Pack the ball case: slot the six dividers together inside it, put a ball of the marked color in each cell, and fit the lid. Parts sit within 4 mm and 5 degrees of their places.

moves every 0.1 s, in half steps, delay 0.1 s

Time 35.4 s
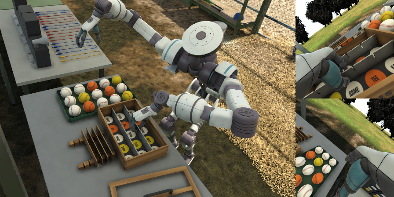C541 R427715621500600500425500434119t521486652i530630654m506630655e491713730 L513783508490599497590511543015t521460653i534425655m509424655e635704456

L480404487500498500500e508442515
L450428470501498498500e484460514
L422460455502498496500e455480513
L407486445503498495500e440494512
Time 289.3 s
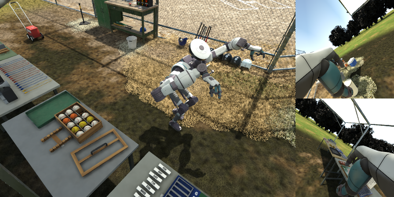C542 R640736518516586452528450418050t521510653i521606655m509554593e526760551 L799736670547587482419550531050t521490653i521394654m509446593e769758787

B551502502
B554502502
B557502502
B559502502
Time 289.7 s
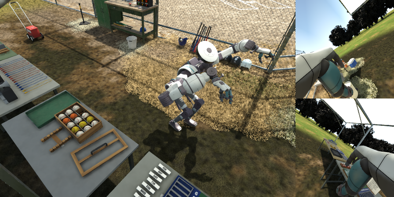C542 R658736502516586453528450418050t521510653i521606655m509554593e544760534 L816736655547587482419550531050t521490653i521394654m509446593e785758771

B561502502
B564502502
B566502502
B567503502
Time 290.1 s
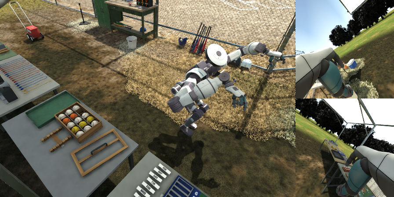C542 R678735484517586453529450418050t521510653i521606655m509554593e565760514 L836736637547587482419550530050t521490653i521394654m509446593e805758753

B569503502
B571503502
B572502502
B573502502
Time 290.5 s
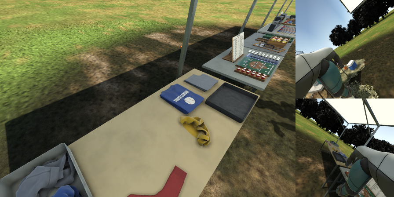C543 R999606502451586489416450481050t521510653i521606655m509554593e999631611 L999606328477587456540550577050t521490653i521394654m509446593e999628345

B574503502
B575503502
B575503503
B576503503
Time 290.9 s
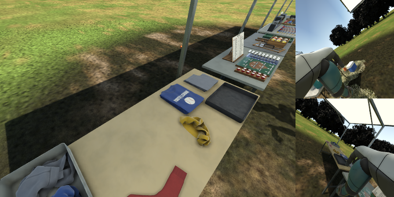C543 R993606480451587489416450480050t521510653i521606655m509554593e999631589 L999606307477587456539550577050t521490653i521394654m509446593e999628325

B576503502
B576503502
B576503502
B576503502
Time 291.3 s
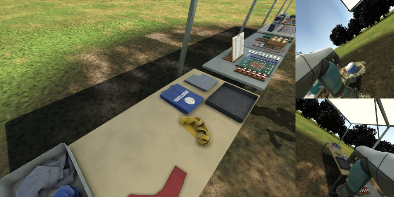C543 R967606457451587488416450480050t521510653i521606655m509554593e999631567 L999606285478587455539550578050t521490653i521394654m509446593e999628303

B575503502
B574502503
B574502503
B573503502
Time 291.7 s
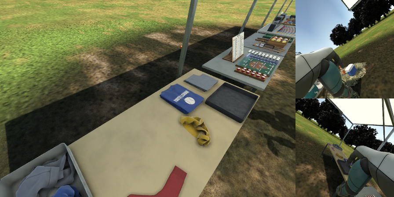C543 R943606434451587488416450479050t521510653i521606655m509554593e984631544 L999606263478587455538550578050t521490653i521394654m509446593e999628283

B572503502
B570503502
B568503502
B566502502
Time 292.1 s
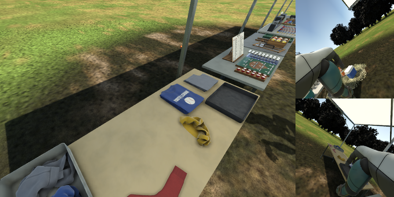C543 R919606412452587488416450479050t521510653i521606655m509554593e960631523 L999607242478587455538550578050t521490653i521394654m509446593e999628263

B565502502
B563502502
B561502502
B558502502
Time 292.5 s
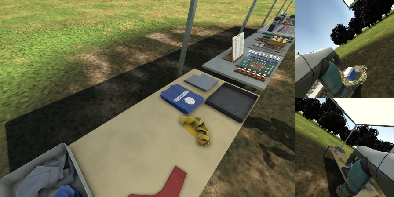C543 R898606393452587487416450478050t521510653i521606655m509554593e939631504 L999606223479587455537550578050t521490653i521394654m509446593e999628245

B555502502
B553502502
B551502501
B548502501
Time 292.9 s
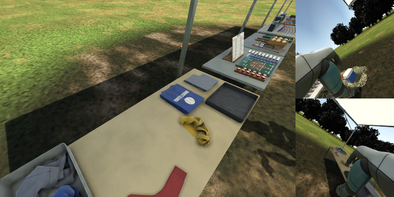C543 R881606375452587487416450478050t521510653i521606655m509554593e921631487 L999606207479587455537550579050t521490653i521394654m509446593e999628230

B544502501
B541502502
B538501501
B535501501
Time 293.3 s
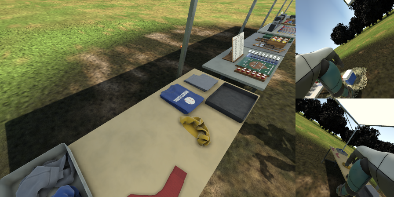C543 R867606362452587487416450477050t521510653i521606655m509554593e907631474 L999606194479587455536550579050t521490653i521394654m509446593e999628217

B531501501
B528501501
B524501501
B521501501
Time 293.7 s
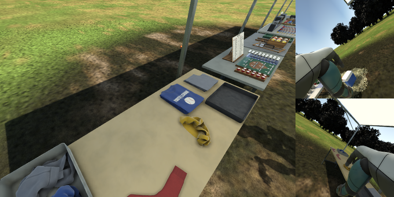C543 R857606352452587487417450477050t521510653i521606655m509554593e898631466 L999607185479587455536550579050t521490653i521394654m509446593e999628209

B517501500
B513500500
B510500500
B506500500
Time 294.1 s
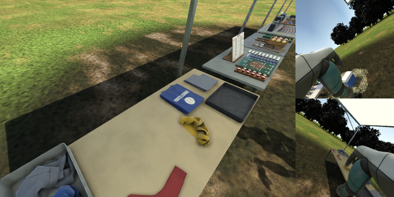C543 R852606347452587487417450477050t521510653i521606655m509554593e893631461 L994607180479587455536550579050t521490653i521394654m509446593e999628205

hold
B502500500
B505500501
B509500501
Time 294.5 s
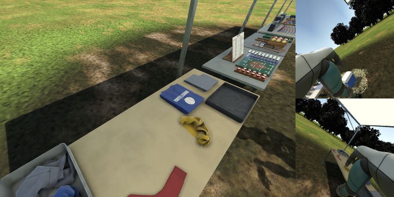C543 R851606347452586487417450477050t521510653i521606655m509554593e892631460 L993606180479587455536550579050t521490653i521394654m509446593e999628204

B513500500
B517500500
B521500500
B524500500
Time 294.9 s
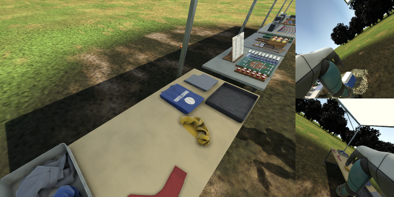C543 R846606342452586486417450477050t521510653i521606655m509554593e886631456 L989606175479587455536550579050t521490653i521394654m509446593e999628200

B527500500
B530500500
B534500501
B538500501
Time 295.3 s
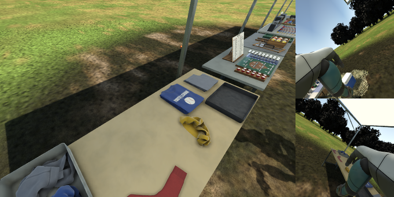C543 R837606335452586486417450477050t521510653i521606655m509554593e876631447 L980606167479587455536550579050t521490653i521394654m509446593e999628191

B541500500
B543500500
B546501501
B550501501
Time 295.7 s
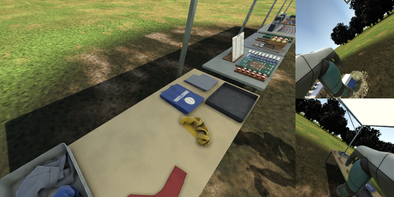C543 R823606322452587486417450477050t521510653i521606655m509554593e862631435 L966606155479587455536550579050t521490653i521394654m509446593e999628179

B553500500
B555500500
B557500501
B560500501
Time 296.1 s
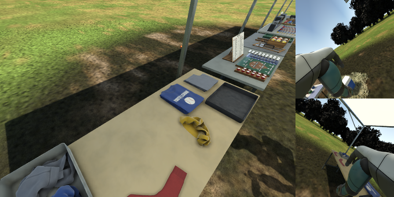C543 R806606307452587486417450477050t521510653i521606655m509554593e844631419 L949606140479587455536550579050t521490653i521394654m509446593e999628164

B562500501
B564500501
B566500501
B568500500
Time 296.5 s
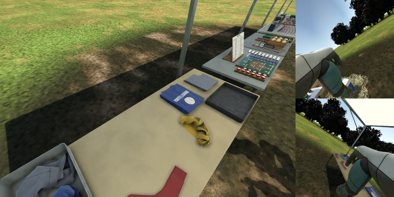C543 R785606288452587486417450476050t521510653i521606655m509554593e823631400 L929606122479587455535550579050t521490653i521394654m509446593e999628146

B570500500
B571500501
B572501501
B573501501
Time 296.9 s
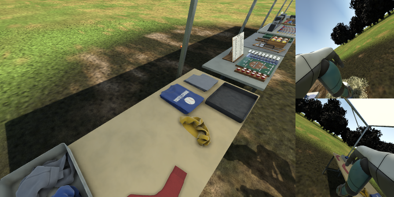C543 R762606268452587486417450476050t521510653i521606655m509554593e799631379 L906606102480587455535550579050t521490653i521394654m509446593e999628125

B574500501
B575500501
B576500501
B576500501
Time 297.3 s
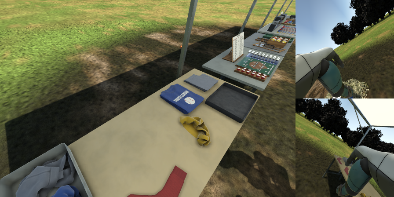C543 R738606246452587486417450476050t521510653i521606655m509554593e774631357 L882606080480587454535550579050t521490653i521394654m509446593e999628104

B576500501
B576500500
B576500500
B576500501
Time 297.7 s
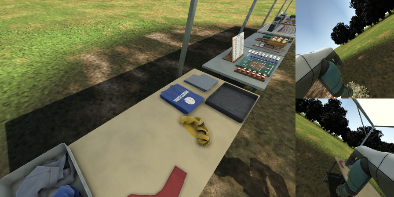C543 R713606223452587486417450476050t521510653i521606655m509554593e749631335 L857606058480587454535550579050t521490653i521394654m509446593e974628082

B576501501
B575501501
B573500501
B572500501
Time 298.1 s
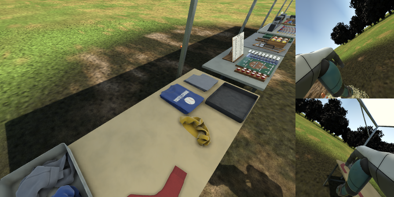C543 R688606201452587486417450475050t521510653i521606655m509554593e724631313 L833607036480587454535550579050t521490653i521394654m509446593e950628061

B571500501
B570500501
B568500501
B567500500
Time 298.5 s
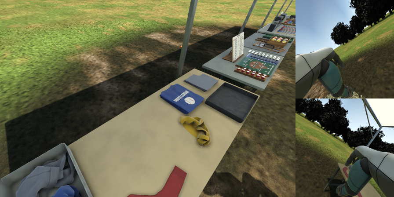C543 R665606180452587486417450475050t521510653i521606655m509554593e701631292 L811606015480587454534550580050t521490653i521394654m509446593e928628041

B565500500
B562500501
B560500501
B558500501
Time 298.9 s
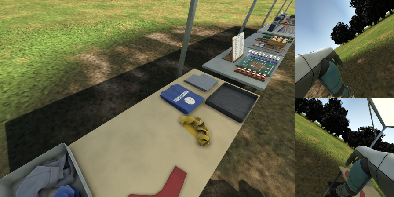C543 R644606161452587486417450475050t521510653i521606655m509554593e681631274 L790606000480587454534550580050t521490653i521394654m509446593e908628022

B556501500
B553501500
B550500500
B547500501
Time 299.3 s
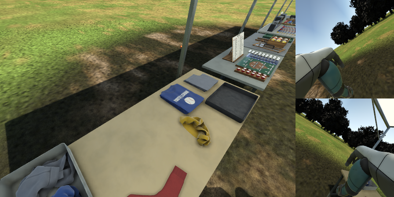C543 R626606144452587486417450475050t521510653i521606655m509554593e663631258 L772607000480587454534550580050t521490653i521394654m509446593e890628007

B544500501
B541500501
B538500500
B535500500
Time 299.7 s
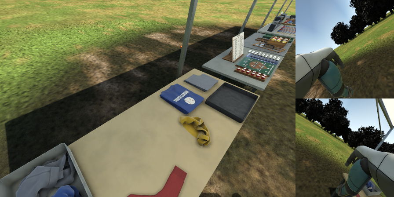C543 R612606131452587485417450475050t521510653i521606655m509554593e649631245 L759606000480587454534550580050t521490653i521394654m509446593e877628000

B531500500
B527500501
B524500500
B521500500
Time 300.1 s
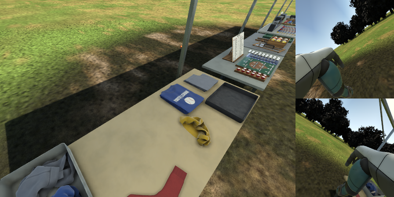C543 R603606122452587485417450475050t521510653i521606655m509554593e640631237 L749607000480587454534550580050t521490653i521394654m509446593e868628000

B517500500
B513500501
B510500500
B506500500
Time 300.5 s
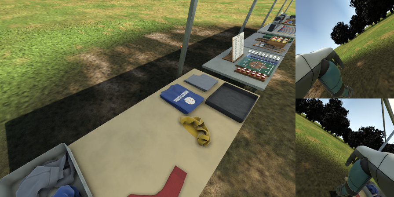C543 R597606118452587485417450475050t521510653i521606655m509554593e635631233 L744607000481587454534550580050t521490653i521394654m509446593e864628000

hold
B503500500
B506500500
B511500500
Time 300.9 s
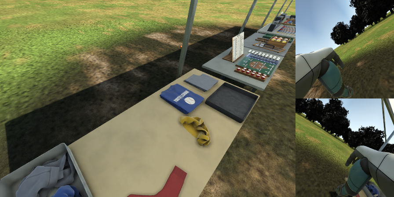C543 R597606117452586485417450475050t521510653i521606655m509554593e634631232 L743606000480587454534550580050t521490653i521394654m509446593e862628000

B516500500
B521500499
B525500499
B529500499
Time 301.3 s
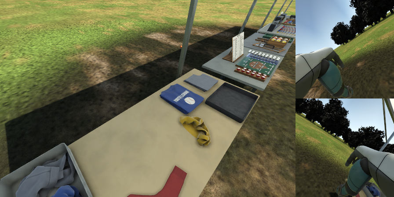C543 R591606112452586485417450475050t521510653i521606655m509554593e628631226 L737606000480587454534550580050t521490653i521394654m509446593e856628000

B533500500
B537500500
B541500499
B545500499
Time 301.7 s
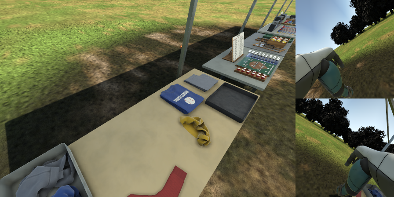C543 R580606102452586485417450475050t521510653i521606655m509554593e616631216 L726606000480587454534550580050t521490653i521394654m509446593e844628000

B549500499
B552500499
B555500499
B558500499
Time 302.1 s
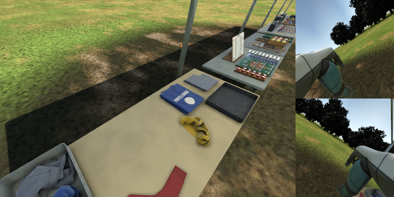C543 R563606089452586486417450475050t521510653i521606655m509554593e600631201 L709606000480587454534550580050t521490653i521394654m509446593e826628000

B561500498
B564500498
B566500499
B568500499
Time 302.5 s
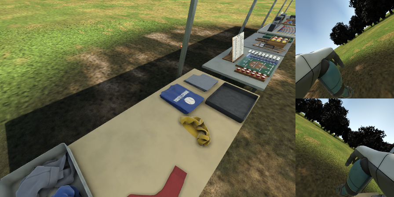C543 R543606072452586486417450476050t521510653i521606655m509554593e580631184 L688606000480587454535550579050t521490653i521394654m509446593e805628000

B570500499
B572500498
B573500498
B574500498
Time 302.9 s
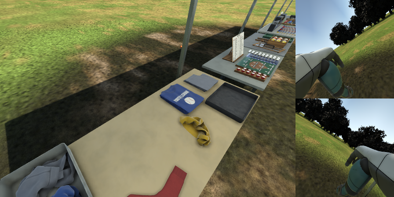C543 R520606052452586486417450476050t521510653i521606655m509554593e557631164 L664606000480587454535550579050t521490653i521394654m509446593e781628000

B575500499
B575500499
B575500499
B575500498
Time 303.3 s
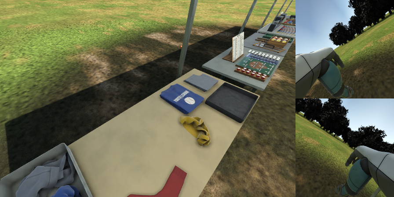C543 R495606031452587486417450476050t521510653i521606655m509554593e532631143 L639606000479587455535550579050t521490653i521394654m509446593e756628000

B575500498
B574500498
B573500499
B572500499
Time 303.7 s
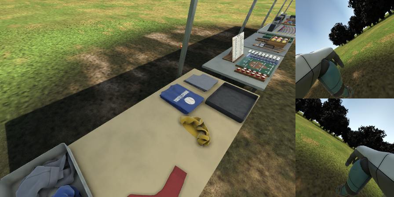C543 R470606011452587487417450477050t521510653i521606655m509554593e508631122 L613606000479587455536550579050t521490653i521394654m509446593e730628000

B571500499
B569500498
B567500498
B565500499
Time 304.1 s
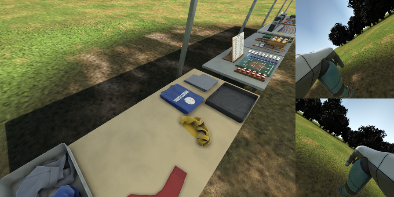C543 R447606000452587487416450477050t521510653i521606655m509554593e486631103 L589606000479587455536550579050t521490653i521394654m509446593e706628000

B562500499
B559500499
B556500499
B553500499
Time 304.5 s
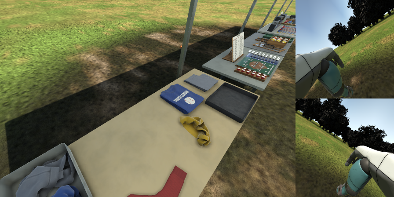C543 R426606000452587487416450477050t521510653i521606655m509554593e466631087 L568606000479587455537550579050t521490653i521394654m509446593e686628000

B550500499
B547500499
B543500499
B539500499
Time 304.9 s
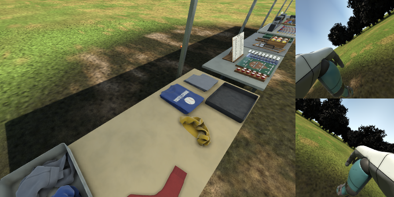C543 R410606000452587487416450478050t521510653i521606655m509554593e451631074 L551606000479587455537550579050t521490653i521394654m509446593e670628000

B534500499
B530500499
B526500500
B522500500
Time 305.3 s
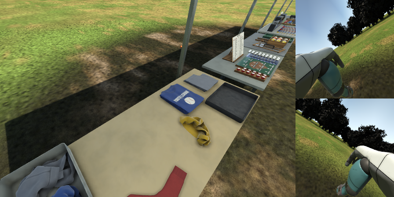C543 R399606000452587487416450478050t521510653i521606655m509554593e440631066 L539606000479587455537550578050t521490653i521394654m509446593e659628000

B518500500
B513500499
B508500500
hold
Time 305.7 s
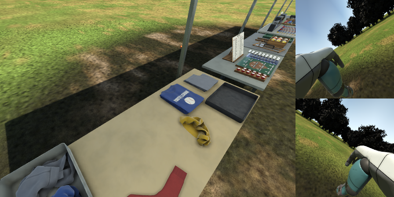C543 R393606000452587487416450478050t521510653i521606655m509554593e436631062 L533607000479587455537550578050t521490653i521394654m509446593e654628000

B503500499
B507500496
B514500493
B520500490
